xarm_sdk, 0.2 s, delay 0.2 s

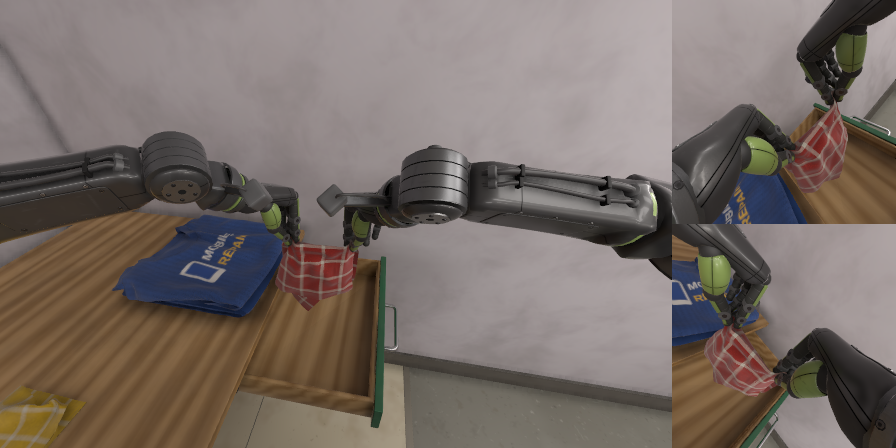R 463 -29 994, 11 15 -98, 95 27 14, 0, tips 14 42 124, 22 52 126, 4 52 124, -13 47 122, -28 49 109. L 479 85 996, 7 -16 -99, -84 53 -14, 0, tips 15 -40 125, 22 -51 126, 4 -49 126, -13 -47 121, -27 -49 109. Base. Head 0 36. Camera 108 1 1295, 81 0 -59, 0 -100 0
right.set_servo_cartesian([463.1, -28.9, 993.8, 171.7, -6.3, 106.6])
right.set_gripper_position(0)
right.move_thumb(13.7, 42.4, 124.1)
right.move_index(21.7, 52.1, 126.2)
right.move_middle(3.7, 51.8, 123.7)
right.move_ring(-12.7, 47.3, 121.9)
right.move_little(-27.9, 49.2, 109.3)
left.set_servo_cartesian([479.2, 85.4, 995.7, -171.8, -5.6, -123.3])
left.set_gripper_position(0)
left.move_thumb(15.0, -39.5, 124.7)
left.move_index(22.0, -51.3, 126.0)
left.move_middle(4.3, -48.6, 126.0)
left.move_ring(-12.6, -47.2, 121.3)
left.move_little(-27.2, -49.0, 109.3)
base.move(0.0, 0.0, 0.0)
head.move(0.0, 36.0)

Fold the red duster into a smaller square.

right.set_servo_cartesian([466.6, -29.5, 991.8, 171.9, -6.4, 106.5])
right.set_gripper_position(5)
right.move_thumb(20.9, 81.7, 100.5)
right.move_index(18.2, 24.9, 113.0)
right.move_middle(4.8, 44.1, 119.9)
right.move_ring(-12.6, 48.0, 121.8)
right.move_little(-27.8, 49.8, 109.3)
left.set_servo_cartesian([482.5, 85.3, 993.8, -172.0, -5.6, -123.3])
left.move_thumb(20.9, -81.1, 100.4)
left.move_index(17.8, -24.6, 112.1)
left.move_middle(5.5, -35.8, 118.0)
head.move(0.0, 36.1)
